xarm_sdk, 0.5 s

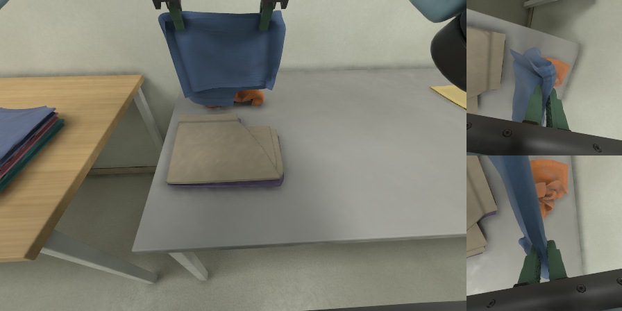R 738 -102 277, 52 1 -85, 85 1 52, 12. L 733 95 278, 51 1 -86, 86 2 51, 8. Base. Head -3 49. Camera 230 -4 378, 66 -3 -75, -5 -100 0
right.set_servo_cartesian([738.0, -101.9, 276.8, 148.7, 0.0, 91.0])
right.set_gripper_position(90)
left.set_servo_cartesian([733.1, 94.6, 278.3, 149.3, 0.1, 91.1])
left.set_gripper_position(59)
base.move(0.0, 0.0, 0.0)
head.move(-2.9, 48.8)

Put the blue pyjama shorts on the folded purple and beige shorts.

right.set_servo_cartesian([684.8, -101.6, 226.2, 145.1, -0.1, 90.9])
right.set_gripper_position(51)
left.set_servo_cartesian([679.7, 95.5, 226.1, 145.5, 0.3, 91.4])
left.set_gripper_position(43)
base.move(0.1, -0.2, 0.0)
head.move(-2.8, 48.8)
